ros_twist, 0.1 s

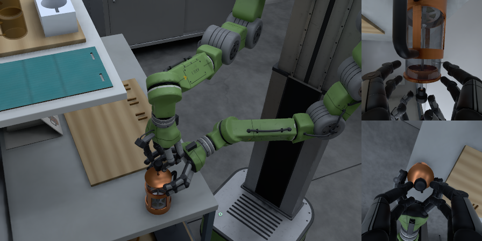R 584 -114 1043, 0 0 -100, -4 -100 0, 33, tips 19 -24 147, 18 24 147, -18 24 146, -18 -24 146. L 599 -112 981, 94 -27 -22, 28 96 0, 86, tips 18 51 146, 18 -51 147, -18 -51 147, -18 51 147. Base. Camera 1134 373 1901, -57 -44 -69, -65 76 4

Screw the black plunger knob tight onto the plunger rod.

right_twist: {linear: {x: 0.000, y: 0.000, z: 0.000}, angular: {x: 0.00, y: 0.00, z: 0.00}}
right_gripper: {position: 0.019}
right_thumb: {thumb_x: 0.000, thumb_y: 0.050, thumb_z: 0.000}
right_index: {index_x: 0.000, index_y: -0.060, index_z: 0.000}
right_middle: {middle_x: 0.000, middle_y: -0.060, middle_z: 0.000}
right_ring: {ring_x: 0.000, ring_y: 0.060, ring_z: 0.000}
left_twist: {linear: {x: 0.000, y: 0.000, z: 0.000}, angular: {x: 0.00, y: 0.00, z: 0.00}}
left_gripper: {position: 0.072}
left_thumb: {thumb_x: 0.000, thumb_y: -0.060, thumb_z: 0.000}
left_index: {index_x: 0.000, index_y: 0.060, index_z: 0.000}
left_middle: {middle_x: 0.000, middle_y: 0.060, middle_z: 0.000}
left_ring: {ring_x: 0.000, ring_y: -0.060, ring_z: 0.000}
cmd_vel: {linear: {x: 0.000, y: 0.000}, angular: {z: 0.00}}
